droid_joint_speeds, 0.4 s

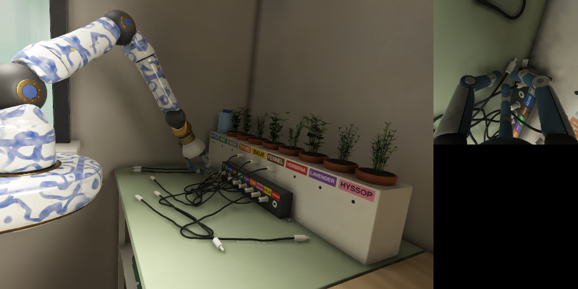R joints -39 48 -18 105 -9 -4 59, 614 211 45, 56 8 -82, 79 -35 51, 19, tips 0 -17 147, 15 9 147, -16 9 147. Torso joints 510. Base. Camera 214 -677 321, 44 88 -17, 90 -43 8

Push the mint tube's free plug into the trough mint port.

[0.14, 0.15, 0.09, -0.18, -0.04, 0.00, -0.04, 0.86, 0.000, 0.000, 0.000, 0.000, 0.000, 0.000, 0.000, 0.000, 0.000, 0.000, 0.000, 0.000, 0.000]
